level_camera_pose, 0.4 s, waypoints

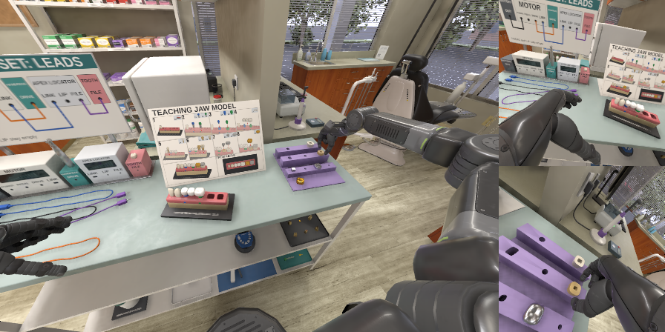R 339 436 616, 0 100 0, -21 0 98, 23, tips 15 21 125, 15 73 125, 6 43 74, -10 40 66, -22 39 60. L -371 340 145, 57 71 41, 58 0 -81, 96, tips 15 12 123, 21 -106 124, 4 -106 125, -13 -107 122, -28 -104 102. Base. Head -21 39. Camera 512, 1 66 75, 100 -1 0
R585609404500600500479500598023t500500500i500500500m500500500r500500500l500500500 L407585286557571541558500419096t500500500i500500500m500500500r500500500l500500500 B500500500 E500500

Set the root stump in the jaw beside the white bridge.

R585613404499600500479500598023m500500499
